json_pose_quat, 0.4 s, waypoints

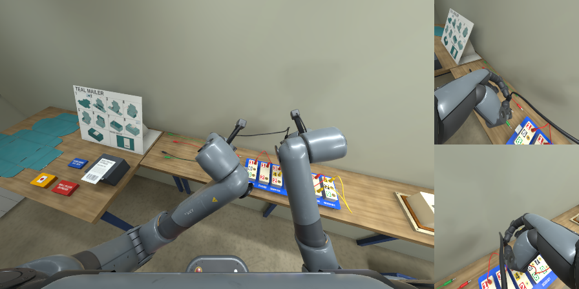R 505 -259 228, 51 34 -79, 46 -89 -8, 0, tips 15 36 108, 25 56 110, 6 46 63, -14 43 56. L 476 -44 233, 41 -58 -70, -69 -70 18, 0, tips 16 -36 108, 25 -56 110, 6 -45 64, -14 -44 56. Base. Head 0 48. Camera 129 0 621, 67 0 -74, 0 -100 0
{"right": {"position": [0.505, -0.259, 0.228], "rotation": [0.113, -0.922, -0.210, -0.304], "gripper": 0.000, "thumb": [0.015, 0.036, 0.108], "index": [0.025, 0.056, 0.110], "middle": [0.006, 0.046, 0.063], "ring": [-0.014, 0.043, 0.056]}, "left": {"position": [0.476, -0.044, 0.233], "rotation": [0.220, 0.866, -0.316, 0.319], "gripper": 0.000, "thumb": [0.016, -0.036, 0.108], "index": [0.025, -0.056, 0.110], "middle": [0.006, -0.045, 0.064], "ring": [-0.014, -0.044, 0.056]}, "base": [0.000, 0.000, 0.000], "head": [-0.001, 0.836]}

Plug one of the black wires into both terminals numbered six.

{"right": {"position": [0.511, -0.306, 0.227], "rotation": [0.147, -0.908, -0.173, -0.352], "thumb": [0.019, 0.048, 0.101], "index": [0.024, 0.044, 0.102]}, "left": {"position": [0.477, -0.131, 0.201], "rotation": [0.222, 0.865, -0.317, 0.318], "thumb": [0.022, -0.053, 0.098], "index": [0.024, -0.039, 0.097], "middle": [0.006, -0.045, 0.062], "ring": [-0.014, -0.044, 0.054]}}
